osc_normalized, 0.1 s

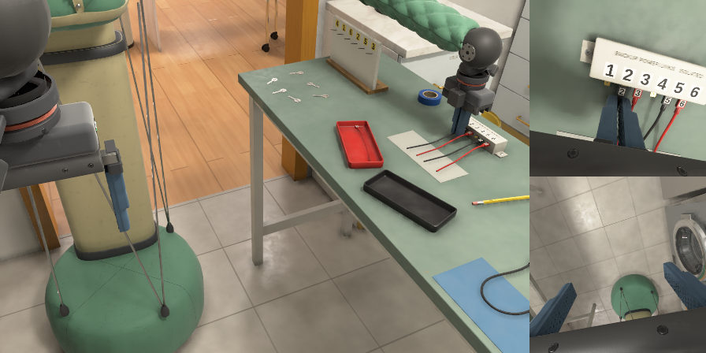R 839 2 332, 0 0 -100, 0 -100 0, 110. L 433 862 27, 0 2 -100, 99 10 0, 4. Camera 1226 73 660, -75 27 -61, 34 94 0

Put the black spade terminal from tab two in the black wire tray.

[0.000, 0.008, -0.001, 0.000, 0.000, 0.001, -1.00, -0.017, -0.003, 0.000, 0.004, -0.001, -0.096, 1.00]
